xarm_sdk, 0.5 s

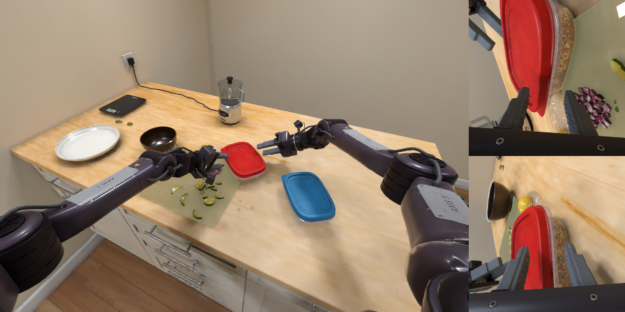R 691 -355 69, 53 71 -47, 5 -57 -82, 42. L 682 -177 69, 39 -74 -54, -5 58 -82, 42. Camera 137 -31 595, 70 -26 -66, -34 -94 0
right.set_servo_cartesian([690.7, -354.6, 69.4, -119.7, -19.5, -25.8])
right.set_gripper_position(328)
left.set_servo_cartesian([681.6, -177.4, 69.2, -123.7, 11.1, -159.3])
left.set_gripper_position(325)

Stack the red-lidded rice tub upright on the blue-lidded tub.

right.set_servo_cartesian([689.8, -337.1, 55.9, -119.7, -19.5, -25.8])
left.set_servo_cartesian([683.5, -198.7, 54.7, -123.6, 11.3, -159.8])
